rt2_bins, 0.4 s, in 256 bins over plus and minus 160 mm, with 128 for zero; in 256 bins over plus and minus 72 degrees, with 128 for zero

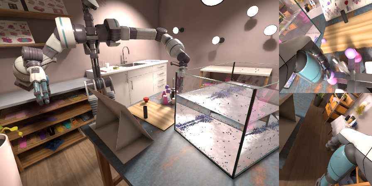R 445 -364 250, 0 0 -100, 100 0 0, 119, tips 21 -14 152, 30 130 154, 6 130 155. L 532 534 133, 2 1 -100, -68 73 0, 5, tips 21 -45 153, 30 -72 155, 6 -69 152. Camera 1262 -199 470, -84 42 -34, 47 88 -7

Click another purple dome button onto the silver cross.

0 128 128 128 128 128 128 0 128 128 128 128 128 128 128 128 128 129 126 156 128 128 128 203 128 133 129 128 127 128 128 122 130
